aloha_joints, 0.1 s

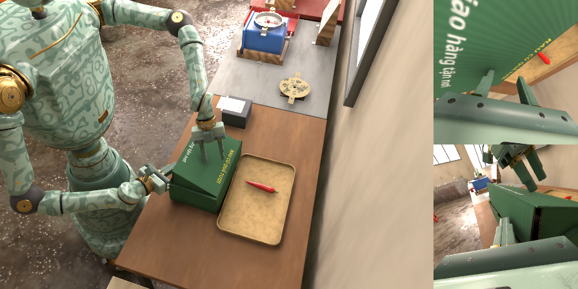R joints 14 30 -38 90 -74 38 -102, 443 -55 120, 40 90 -18, 91 -41 0, 0. L joints 94 10 -122 73 99 -38 8, 575 0 160, 32 -33 -89, 91 38 18, 50. Torso joints 403. Base. Camera 812 -713 1113, -20 62 -76, 95 31 1
[1.644, 0.174, -2.134, 1.270, 1.727, -0.669, 0.143, 0.45, 0.250, 0.524, -0.671, 1.569, -1.284, 0.658, -1.772, 0.00, 0.403, 0.000, 0.000, 0.000]

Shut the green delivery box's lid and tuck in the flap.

[1.633, 0.172, -2.144, 1.275, 1.706, -0.659, 0.156, 0.46, 0.226, 0.528, -0.666, 1.587, -1.281, 0.651, -1.781, 0.00, 0.403, 0.000, 0.000, 0.000]
